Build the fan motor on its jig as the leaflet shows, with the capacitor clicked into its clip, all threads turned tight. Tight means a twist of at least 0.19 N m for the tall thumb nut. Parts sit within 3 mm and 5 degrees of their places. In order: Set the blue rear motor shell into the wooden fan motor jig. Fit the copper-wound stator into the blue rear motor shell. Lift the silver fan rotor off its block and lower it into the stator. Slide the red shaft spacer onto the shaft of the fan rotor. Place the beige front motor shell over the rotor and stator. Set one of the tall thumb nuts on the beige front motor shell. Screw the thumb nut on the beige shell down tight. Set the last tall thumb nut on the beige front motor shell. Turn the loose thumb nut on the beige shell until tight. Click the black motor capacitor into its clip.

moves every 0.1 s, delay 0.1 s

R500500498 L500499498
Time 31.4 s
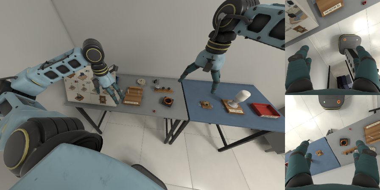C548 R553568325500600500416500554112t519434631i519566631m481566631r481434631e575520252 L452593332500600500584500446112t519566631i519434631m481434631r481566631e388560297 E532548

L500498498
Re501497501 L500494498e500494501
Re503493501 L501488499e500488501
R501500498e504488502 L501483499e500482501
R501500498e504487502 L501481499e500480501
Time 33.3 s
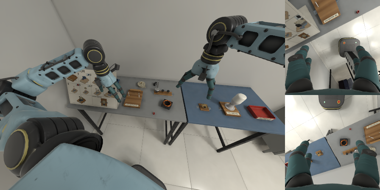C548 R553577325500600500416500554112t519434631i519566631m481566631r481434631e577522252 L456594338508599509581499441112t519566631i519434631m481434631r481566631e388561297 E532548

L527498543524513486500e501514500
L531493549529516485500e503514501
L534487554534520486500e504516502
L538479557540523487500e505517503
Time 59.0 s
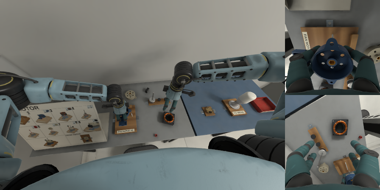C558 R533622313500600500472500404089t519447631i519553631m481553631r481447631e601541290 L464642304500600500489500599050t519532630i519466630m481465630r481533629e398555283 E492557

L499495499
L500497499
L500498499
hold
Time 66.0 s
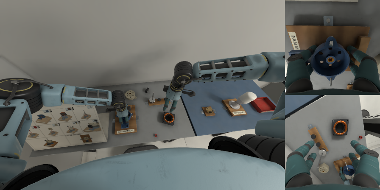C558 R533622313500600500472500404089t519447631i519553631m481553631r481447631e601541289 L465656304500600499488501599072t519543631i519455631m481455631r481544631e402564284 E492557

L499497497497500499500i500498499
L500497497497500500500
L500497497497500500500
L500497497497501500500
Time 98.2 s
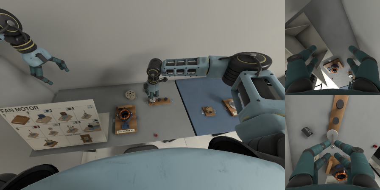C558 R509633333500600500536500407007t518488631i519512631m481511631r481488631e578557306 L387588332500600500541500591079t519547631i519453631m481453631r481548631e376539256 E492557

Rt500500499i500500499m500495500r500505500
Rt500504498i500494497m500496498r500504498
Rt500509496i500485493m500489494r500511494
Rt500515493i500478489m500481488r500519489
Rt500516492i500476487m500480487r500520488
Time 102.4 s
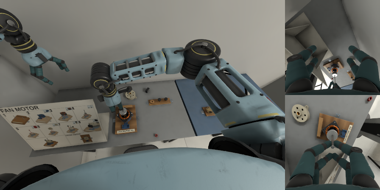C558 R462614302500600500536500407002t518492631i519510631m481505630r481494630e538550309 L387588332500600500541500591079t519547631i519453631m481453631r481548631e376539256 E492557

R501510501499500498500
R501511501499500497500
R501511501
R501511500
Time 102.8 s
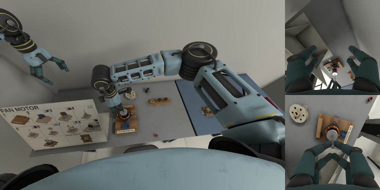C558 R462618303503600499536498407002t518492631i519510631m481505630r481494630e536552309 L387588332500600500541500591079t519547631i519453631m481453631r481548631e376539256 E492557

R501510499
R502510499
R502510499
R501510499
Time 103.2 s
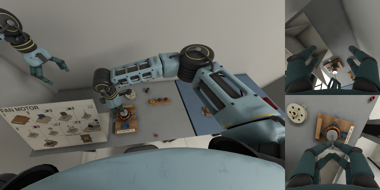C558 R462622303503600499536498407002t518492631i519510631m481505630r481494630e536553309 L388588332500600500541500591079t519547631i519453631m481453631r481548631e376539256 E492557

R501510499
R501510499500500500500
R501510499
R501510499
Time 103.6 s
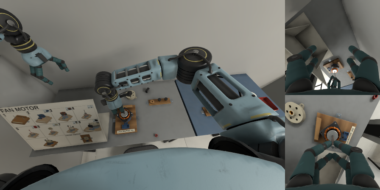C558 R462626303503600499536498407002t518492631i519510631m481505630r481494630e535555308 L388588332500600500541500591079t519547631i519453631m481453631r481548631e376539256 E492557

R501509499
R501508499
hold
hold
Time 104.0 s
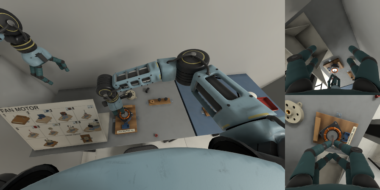C558 R462629303503600499536498407002t518492631i519510631m481505630r481494630e535557308 L388588332500600500541500591079t519547631i519453631m481453631r481548631e376539256 E492557

hold
R501501499t500507497i500488494m500490495r500510495
Rt500500501i500501500m500499500r500499500
Rt500498500i500502500m500502500r500498500
Rt500496500i500504500m500504500r500496500
Rt500492499i500507500m500509500r500493500
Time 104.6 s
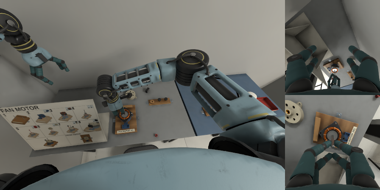C558 R462629303503600499536498407005t518490631i519512631m481506630r481492630e535557308 L387588332500600500541500591079t519547631i519453631m481453631r481548631e376539256 E492557

Rt500492500i500507500m500509501r500493501
Rt500495500i500504500m500508501r500494501
Ri500501500r500496501
R502491499i500499500
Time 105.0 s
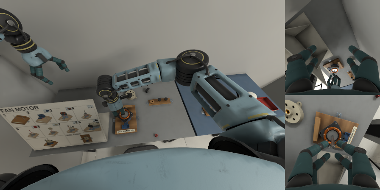C558 R462629303503600499536498407020t518483631i519518631m481515631r481485631e535557308 L387588332500600500541500591079t519547631i519453631m481453631r481548631e376539256 E492557

R502476499r500498500
R508467493499500502500t500495500i500504500m500506500r500494500
R519469481498500505500
R532484470497500508500
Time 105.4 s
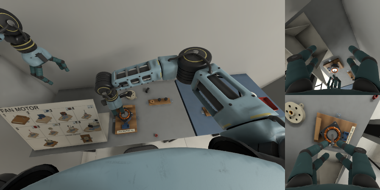C558 R462624302503600499536498407020t518482631i519518631m481517631r481483631e536554309 L388588332500600500541500591079t519547631i519453631m481453631r481548631e376539256 E492557

R542502461496500510500t500499500
R547518457495500512500
R549526455495499512500
R551529458495499512500
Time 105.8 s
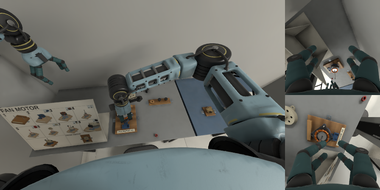C558 R475623290490599495536499407028t518478631i519522631m481522631r481478631e556556311 L387588332500600500541500591079t519547631i519453631m481453631r481548631e376539256 E492557

R555530464494499512500
R559530473494500512500
R563530480494500512500e583513466
R564529485495500512500e584507455
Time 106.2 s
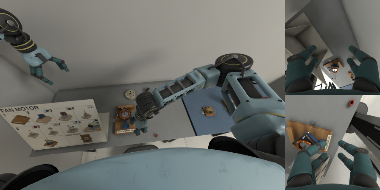C558 R493633280476597490537499407028t518478631i519522631m481522631r481478631e581562304 L387588332500600500541500591079t519547631i519453631m481453631r481548631e376539256 E492557

R564530487495500512500e582502444
R556531489496500511500
R542533492497500508500
R527530495
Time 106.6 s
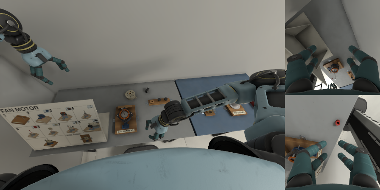C558 R510642276465592485537499407028t518478631i519522631m481522631r481478631e600563291 L387588332500600500541500591079t519547631i519453631m481453631r481548631e375539256 E492557

R513524497
R505516499500500500500
hold
R501504499
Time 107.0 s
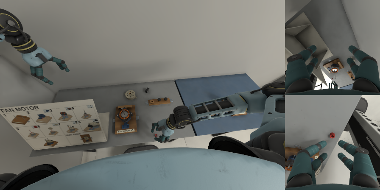C558 R516651275461591484537499407028t518478631i519522631m481522631r481478631e605565285 L387588332500600500541500591079t519547631i519453631m481453631r481548631e376539257 E492557

hold
hold
hold
R500500500501501501500
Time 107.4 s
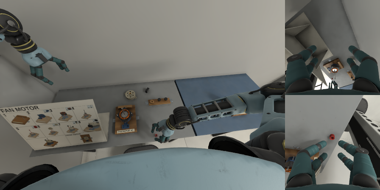C557 R517651275461591484537499407028t518478631i519522631m481522631r481478631e605565285 L387588332500600500541500591079t519547631i519453631m481453631r481548631e376539257 E492557

hold
R500500499
R500500499500500500500
hold
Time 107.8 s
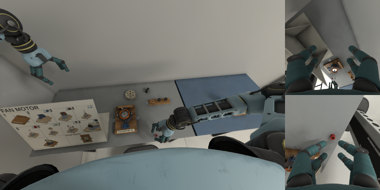C557 R516651275460591485536501407028t518478631i519522631m481522631r481478631e606565284 L387588332500600500541500591079t519547631i519453631m481453631r481548631e376539257 E492557

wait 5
R500500499
hold
hold
R497505497
R494509495
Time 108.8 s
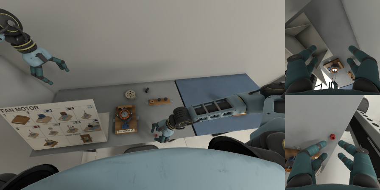C557 R516652275461591485537500407028t518478631i519522631m481522631r481478631e605566285 L387588332500600500541500591079t519547631i519453631m481453631r481548631e376539257 E492557

R492513495
R492513495
R495514497
R498513498
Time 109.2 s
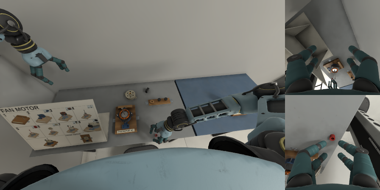C557 R514656274461591484537500407028t518478631i519522631m481522631r481478631e602569287 L387588332500600500541500591079t519547631i519453631m481453631r481548631e376539257 E492557

R500512499e494504505
R500509499
R501506499
hold
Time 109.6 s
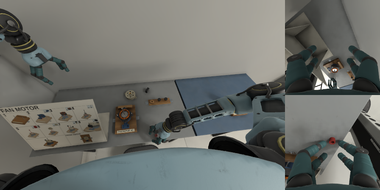C557 R513659273460591484537500407028t518478631i519522631m481522631r481478631e601571288 L387588332500600500541500591079t519547631i519453631m481453631r481548631e376539257 E492557

hold
Rt500504500i500495500m500495500r500506500
hold
Rt500504500m500495500
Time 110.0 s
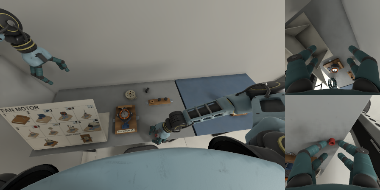C557 R513659273461591484537500407024t518481631i519520631m481519631r481482631e600571288 L387588332500600500541500591079t519547631i519453631m481453631r481548631e376539257 E492557

Rt500504500i500495500m500495500r500506500
Rt500504500i500495500m500495500r500506500
Rt500504500i500495500m500495500r500506500
Rt500504500i500495500m500495500r500506500
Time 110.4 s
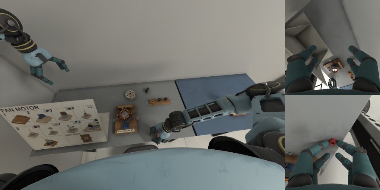C557 R514659273461591484537500407017t518485631i519518631m481514631r481488631e600570288 L387588333500600500541500591079t519547631i519453631m481453631r481548631e376539257 E492557

Rt500504500i500495500m500495500r500506500
Rt500504500i500495500m500495500r500506500
Rt500499500i500499500m500495500r500505500
Rt500499500m500495500
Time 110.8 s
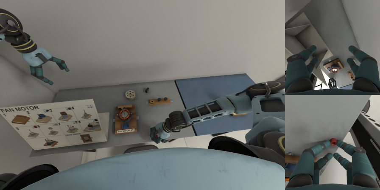C557 R514659273461591484537500407013t518488631i519517632m481509631r481494632e600570289 L387588333500600500541500591079t519547631i519453631m481453631r481548631e376539257 E492557

Rt500503499i500494498m500496498r500504498
Rt500508497i500487495m500490494r500510494
Rt500512495i500481493m500485491r500516491
R500500500i500482493
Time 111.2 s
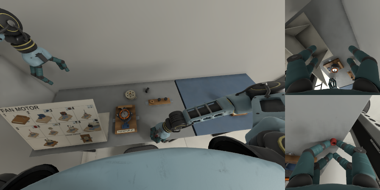C557 R513660274461591484537500407011t518489630i519516631m481507630r481495631e600571288 L387588332500600500541500591079t519547631i519453631m481453631r481548631e376539257 E492557

R500496500
R500491500
R500484499t500508497i500486495m500488495r500512494
R501481499t500505498i500491497m500493497r500508496
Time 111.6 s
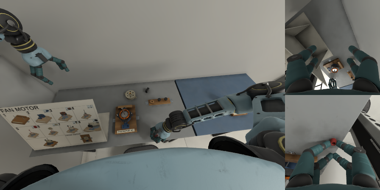C558 R513657274461591485537500407010t518489630i519515631m481507630r481496631e601570288 L387588332500600500541500591079t519547631i519453631m481453631r481548631e376539256 E492557

R500480498t500504499i500492498m500495498r500506497
R500483499
R501489499
hold
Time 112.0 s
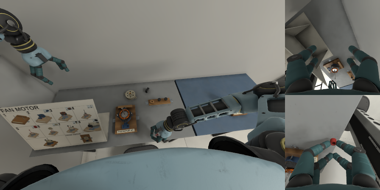C557 R513651274461591485536500407011t518488631i519516631m481507631r481495631e603567287 L387588332500600500541500591079t519547631i519453631m481453631r481548631e376539257 E492557

R501498499
hold
hold
R492487504
R483475509
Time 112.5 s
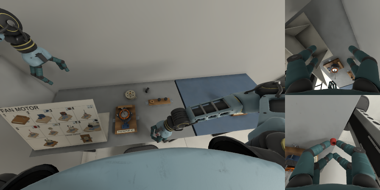C557 R513651273461591485537500407011t518488631i519516631m481507631r481495631e603567286 L387588332500600500541500591079t519547631i519453631m481453631r481548631e376539257 E492557

R470464517e478487525
R460462522
R453462526
R450464527
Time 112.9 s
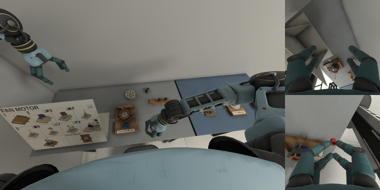C557 R504640279461591485537500407011t518488631i519516631m481507631r481495631e598564293 L387588332500600500541500591079t519547631i519453631m481453631r481548631e376539257 E492557

R449465528i500491497m500493497r500507497
R449465528i500492497m500494497r500506497
R449465528t500506497i500490496m500492496r500508496e454486523
R449465528t500506498i500491497m500493497r500507497e453484520
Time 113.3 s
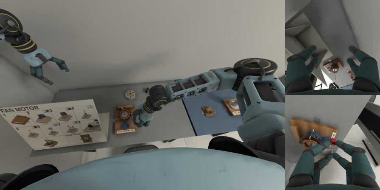C558 R485627290461591484537500407011t518488631i519516631m481507630r481495631e580559305 L387588332500600500541500591079t519547631i519453631m481453631r481548631e376539256 E492557

R449466528t500505498i500492497m500494497r500506497e453487516
R450468528t500506498i500490496m500492497r500508496e455488513
R455475525t500507498i500489496m500491496r500510496e459493509
R463484521t500508497i500487495m500489495r500511495
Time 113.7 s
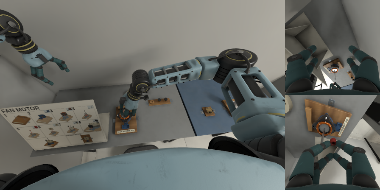C558 R468618299461591484537499407011t518488631i519515631m481507630r481495630e565555310 L387588332500600500541500591079t519547631i519453631m481453631r481548631e376539256 E492557

R477494514t500509496i500486494m500488494r500513493
R489503507t500510495i500484493m500486493r500514492
R498506502i500483493m500485493
Rt500507497i500488495m500490495r500510495
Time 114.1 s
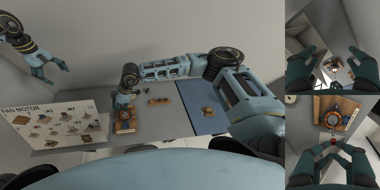C558 R462617303461591484537500407010t518489630i519515631m481507630r481496630e559556310 L387589332500600500541500591079t519547631i519453631m481453631r481548631e376539256 E492557

Rt500504499i500492497m500494497r500505497
R501501499
R501501499m500494498
hold
